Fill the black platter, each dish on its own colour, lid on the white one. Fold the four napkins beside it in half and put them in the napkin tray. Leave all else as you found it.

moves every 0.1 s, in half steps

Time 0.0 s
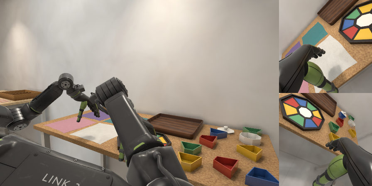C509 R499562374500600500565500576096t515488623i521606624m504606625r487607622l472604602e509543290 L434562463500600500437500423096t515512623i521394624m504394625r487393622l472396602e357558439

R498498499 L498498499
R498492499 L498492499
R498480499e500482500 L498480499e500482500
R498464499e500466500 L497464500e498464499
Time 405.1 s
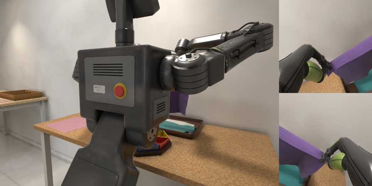C509 R568514489507597524552476582000t512556619i523543623m505569624r490543556l478542551e604471401 L524513520519597516448524418000t513456620i523457623m506446622r490457556l478458551e446522504

hold
hold
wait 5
R500506496 L500506496
R503514493 L502514492
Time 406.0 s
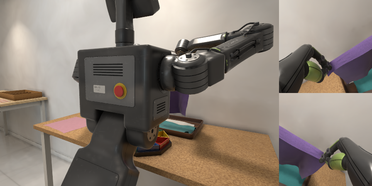C509 R568515489507597524552476582000t512556619i523543623m505569624r490543556l478542551e604471401 L524514520519597516448524418000t513456620i523457623m506446622r490457556l478458551e446523504

R504522491498500501500 L504522491498500501500
R504526488 L504528488
R506532487498500501500 L505532485498500501500
R506534487498498501500 L505534485
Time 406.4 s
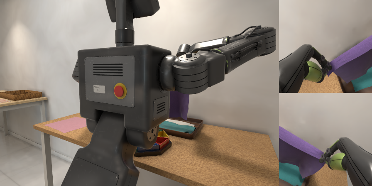C509 R570521487507597523552477582000t512556619i523543623m505569624r490543556l478542551e606474400 L525521518518597515448523417000t513456620i523457623m506446622r490457556l478458551e445526503

R506534487498498501500 L506534487498500501500
R506534487498500501500 L504536488
R506536491497500502500 L503536489498500501500
R505534497 L505536492
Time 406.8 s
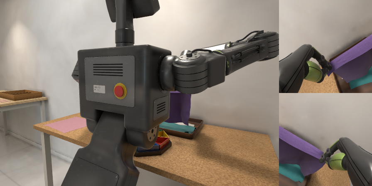C509 R571529485505598521552479583000t512556619i523543623m505569624r490543556l478542551e608478399 L526529516517597514448521417000t513456620i523457623m506446622r490457556l478458551e444531502

R504534502497500499500 L504536500498500501500
R504534507 L504536502497500502500
R507534512498500501500 L505536509
R511528517 L509530515
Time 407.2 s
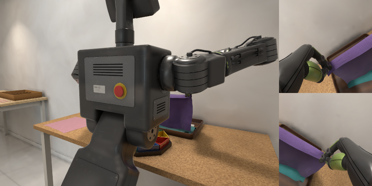C509 R572536487505598520552481583000t512556619i523543623m505569624r490543556l478542551e608482401 L527536517516598512448519417000t513456620i523457623m506446622r490457556l478458551e443535500

R513524520498500501500 L513528520498500501500
R515520524 L515522524
R515520524 L515520524
R515520524498500501500 L516520526500500500500
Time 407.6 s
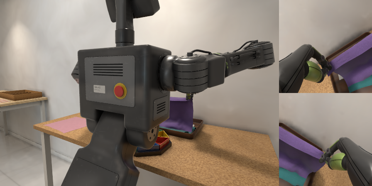C509 R576542493505598518552482584000t512556619i523543623m505569624r490543556l478542551e608485403 L531542523516598511448518417000t513456620i523457623m506446622r490457556l478458551e444537499

R516520526 L517522524
R516520526 L517520524498500501500
R516520526 L515520524
R515520524501500502500 L515520524
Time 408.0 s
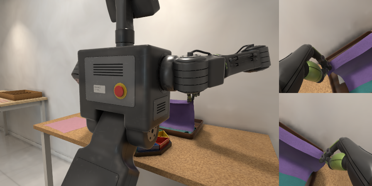C509 R580547499504598517552483584000t512556619i523543623m505569624r490543556l478542551e607488406 L535547529515598510448516416000t513456620i523457623m506446622r490457556l478458551e446538498

R515520524 L516522526
R515520524500500500500 L516522526500500500500e510498501
R515522524e489508521 L515522524
R515520524498500501500 L515520524
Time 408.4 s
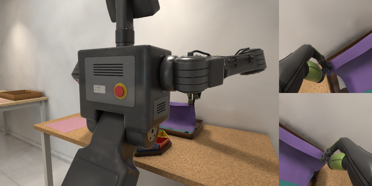C509 R583552504504598517552484584000t512556619i523543623m505569624r490543556l478542551e606491409 L538553534515598510447516416000t513456620i523457623m506446622r490457556l478458551e448538498

R516520526 L516520526500500500500
R515522524 L516522526
R515522524500500500500 L516522523500500500500
R515520524 L514522522
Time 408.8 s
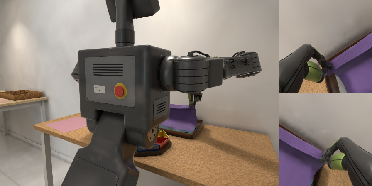C509 R587557510503599516552485584000t512557619i523543623m505569624r490543556l478542551e604494413 L542558540514599509447515416000t513456620i523457623m506446622r490457556l478458551e451539498

R512522523 L515522524500500500500
R514524522500500500500 L515522524498500501500
R513520520498500501500 L513520520
R511516517 L511516517
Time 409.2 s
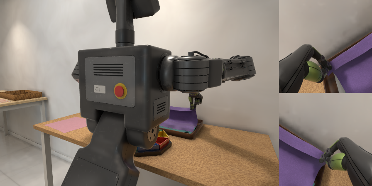C509 R590563515502599515552486584000t512556619i523543623m505569624r490543556l478542551e602497417 L545563545513599508447514416000t513456620i523457623m506446622r490457556l478458551e455539497

R508512514 L508512514
R505508509 L505508509
L502502503
hold
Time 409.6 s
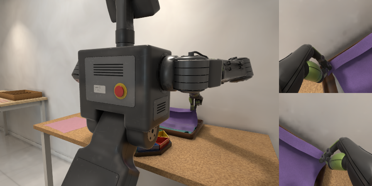C509 R591564517502599515552486584000t512556619i523543623m505569624r490543556l478542551e600499418 L546565547513599508447514416000t513456620i523457623m506446622r490457556l478458551e456539497

R499498498 L499498498
hold
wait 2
R497498492 L496498493498500501500
R493500485498500501500 L494498487
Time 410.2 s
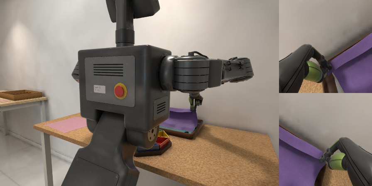C509 R591565516502599515552486584000t512557619i523543623m505569624r490543556l478542551e601499418 L546565547513599507447513416000t513456620i523457623m506446622r490457556l478458551e456539497

R492500479 L491498482498498501500
R491500477498500501500 L489500479498498501500
R490502476497500502500 L488502477497500502500
R489504474497500502500 L487502475497500502500
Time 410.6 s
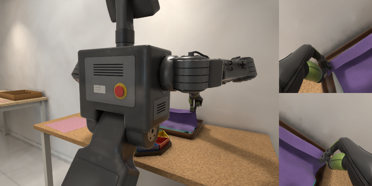C509 R588565511501599513552489584000t512557619i523543623m505569624r490543556l478542551e602498416 L544566542512599506448511416000t513456620i523457623m506446622r490457556l478458551e454540496

R486506473497500502500 L487504475497500502500
R486508473 L490506476497500502500
R489510474498500501500 L490508476497500502500
R490514476497500502500 L488512477
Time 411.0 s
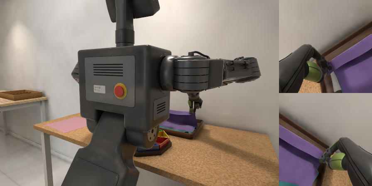C509 R586568506500599511552490585000t512557619i523543623m505569624r490543556l478542551e604499413 L542568537510599504448509415000t513456620i523457623m506446622r490457556l478458551e452542496

R488514477 L488512477498500501500
R488512477498500501500 L489512479498500501500
R488512477498500501500 L489512479497500502500e489504497
R490514476 L489512479e489504497
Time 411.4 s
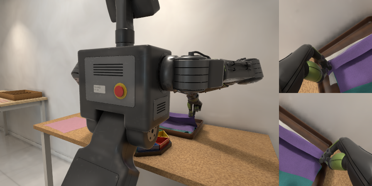C509 R583571501499600510553492585000t512557619i523543623m505569624r490543556l478542551e605500412 L539571533510600502448507415000t513456620i523457623m506446622r490457556l478458551e449544495

R488516477498500501500 L489514479498500501500e491506496
R489518479 L489518479498500501500
R490518480498500501500 L488516481
R488518481498500501500 L491514482498500501500
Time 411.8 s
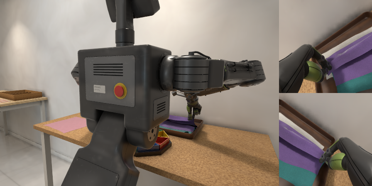C509 R581575497498600509553494585000t512557619i523543623m505569624r490543556l478542551e606502410 L537575529509600501448506415000t513456620i523457623m506446622r490457556l478458551e447546493

R489516483498500501500 L492514484
R491514485 L492514486
R493510488 L493510488
R495506491 L495506491
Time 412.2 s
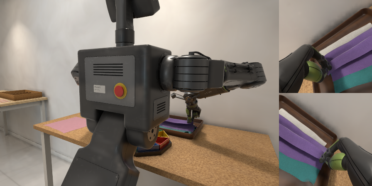C509 R580579494498600508553494585000t512557619i523543623m505569624r490543556l478542551e606504409 L536578526509600501448505415000t513456620i523457623m506446622r490457556l478458551e445548492

R497502495 L497502495
L498500497
R499498498
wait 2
R497500495498500501500 L498500497498500501500
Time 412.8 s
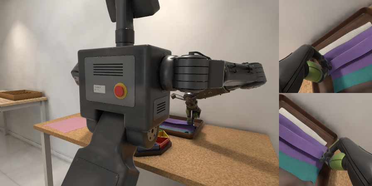C509 R579579494498600508553495585000t512557619i523543623m505569624r490543556l478542551e607504409 L536578526508600500448505415000t513456620i523457623m506446622r490457556l478458551e444548492

R496504493 L496504493
R495508491497500502500 L495506491498500501500
R494512490497500502500 L494510490497502502500
R494514490497500502500 L494512490
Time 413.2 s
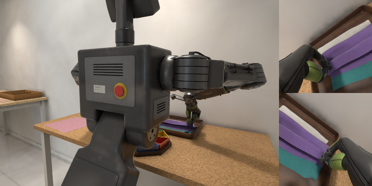C509 R579581493496600506553497585000t512557619i523543623m505569624r490543556l478542551e607505409 L535580524507600499447503415000t513456620i523457623m506446622r490457556l478458551e444549491

R495516491497500502500 L495516491497500502500
R497516495 L497516495
R498516497498500501500 L498516497498500501500
R499512498498500501500 L499512498498500501500
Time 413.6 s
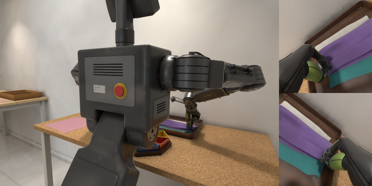C509 R578584492495600504553499585000t513557619i523543623m505569624r490543556l478542551e606507410 L534583523506600497447501415000t513456620i523457623m506446622r490457556l478458551e443550490

R500508500 L499508498
hold
R499500498
hold
hold
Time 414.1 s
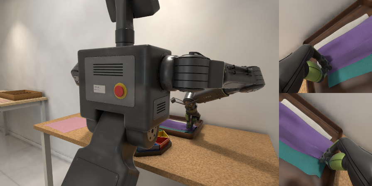C509 R578586492495600503553500585000t513557619i523543623m505569624r490543556l478542551e606508410 L534585523506600496447500415000t513456620i523457623m506446622r490457556l478458551e444551490

L500498500t505479490
Rt505511494i498495498m501490498r500499502l500499501 Lt504486495i498505497m499505498r500501502l500501501
Rt503491502i500509501m501492500r500498506l500499503 Lt503501501i501493501m500498501r500501504l501501503
Rt503478505i501515502m501494502l501497506 Lt502512504i501481504m500493503r500503507l501502507
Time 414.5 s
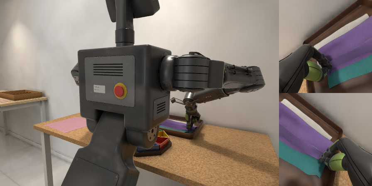C509 R578586492495600503553500585000t513552620i523546623m506566625r490541560l478540553e606508410 L534585524506600496447500415000t514456621i524452624m506444623r490458559l479459553e444551490

Rt502476504i500516502m500495501l501498507 Lt501514504i500485502m500493503r500502507
Rt503474504i501512502r500500502 Lt501513503m500494502l500501504
Rt501489502i500506501r500500502 Lt500504500i500496499m500498500
Rt500499500i500503500r500500502 Lr500500502l500500501
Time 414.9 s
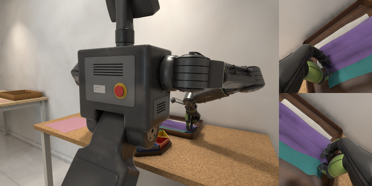C509 R578586492495600503553500585018t515528625i524560625m506562625r490541563l479539559e606508410 L534585524506600496447500415017t515469624i524439625m506437625r490460565l479461559e444551490

Rr500500502 Lt500499500i500499500
Rr500500502
Rt500501500r500500502
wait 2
R499492498 L499492498
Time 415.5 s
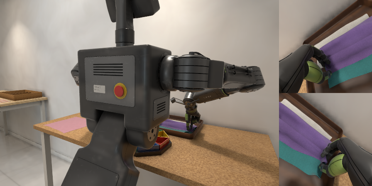C509 R578586492495600503553500585016t515531624i524562625m506562625r490540566l479539559e606508410 L534585523506600496447500415016t515469624i524438626m506437625r490460566l479460559e444551490

R499484498 L499484498
R500476500 L497476499
R502470499 L497470499
R502466499 L497468499502500499500
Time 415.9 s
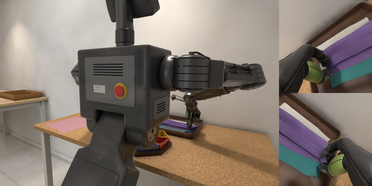C509 R578581492495600503553500585016t515531624i524562625m506562625r490540566l479539559e606505409 L534580524506600496447500415016t515469624i524438626m506437625r490460566l479460559e444549491

R500468500 L499468498
R498468501 L499468498
R500468500 L500468500
R499476498 L497476499502500499500
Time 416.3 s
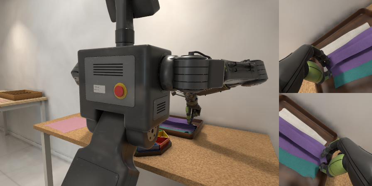C509 R578575492495600503553500585016t515531624i524562625m506562625r490540566l479539559e607502408 L534574524507600497447501415016t515469624i524438626m506437625r490460566l479460559e445547493

R499484498 L499484498
R499490498
L499496498
hold
R499498498502500499500
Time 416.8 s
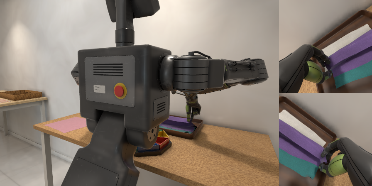C509 R578573492495600503553500585016t515531624i524562625m506562625r490540566l479539559e607501408 L534573524507600497447501415016t515469624i524438626m506437625r490460566l479460559e444547493

hold
hold
hold
Rt500504500i500496500m500495500 Lt500495500i500505500m500504500
Ri500495500 Li500506500
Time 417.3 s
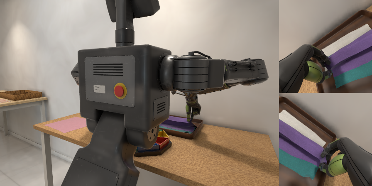C509 R578573492495600504553499585012t515533624i524560625m506560626r490540566l479539559e607501408 L534573524507600497447501415011t515466624i524440626m506439625r490460566l479460559e444547493

Rt500504500i500495500m500495500 Lt500495500i500506500m500505500
Rt500504500i500495500m500494500 Lt500495500i500506500m500505500
Rt500504500i500495500 Lt500495500i500506500m500505500
Rt500504500i500495500m500494500 Lt500495500i499507499m500505500
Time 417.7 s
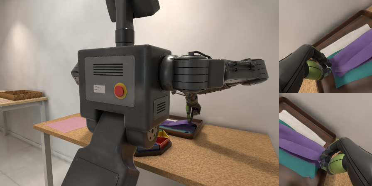C509 R578573492495600504553499585002t515537624i524554626m506554626r490540566l479539559e607501408 L534573524507600497447501415000t515461625i524447626m506445625r490460566l479460559e444547493

Rt500504500i500495500m500494500 Lt500495500i499507498m500505500
Rt500504500i500494499m500494499 Li499501500m500501500
Rt500505500m500495499 Lt500494498i499502499m500501499r500499499l500500499
Rt500507499 Lt500495498i499501499m500501499r500500498l500500498
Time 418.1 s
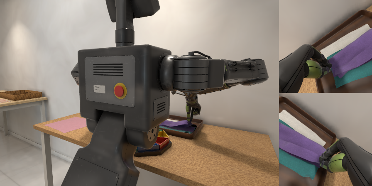C509 R578573492495600504553499585000t515538626i524548625m507551627r490540566l479539559e607501408 L534573524507600497447501415000t515458625i524449626m506448625r490460566l478460559e444547493

Rt500508499 Lr500500497
Rt500509497i499498499m499493496 Lt501495498i499502499m500502499r500500497l501500498
Rt502523490i496491496m498486492r500500498l500501498
Rt504535482i494485493m497480488r500500497l501500497 Lt501496499r500499498l500500498
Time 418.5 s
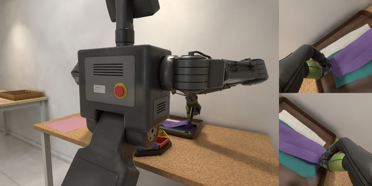C509 R578573492495600504553499585000t515541625i523547624m507551627r490540565l479539558e607501408 L534573524507600497447501415000t515457624i523449625m506448625r490460563l479460556e444547493

Rt505539479i494484492m497478486r500500497l501501497
Rr500500497l501501497
Ri494486493r500500497 Li500503499r500500499
Rr500500497l500500498
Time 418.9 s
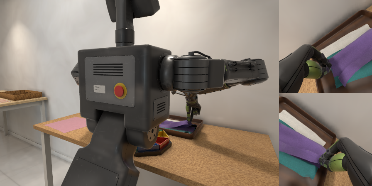C509 R578573492495600504553499585000t515542625i524546624m506551627r490540561l479540555e607501408 L534573524507600497447501415000t515457624i524449625m506448625r490459561l478460555e444547493

Rr500500497l500500498
Rl500500498
Rr500501497l500501498
Ri495485492
Rl500501499
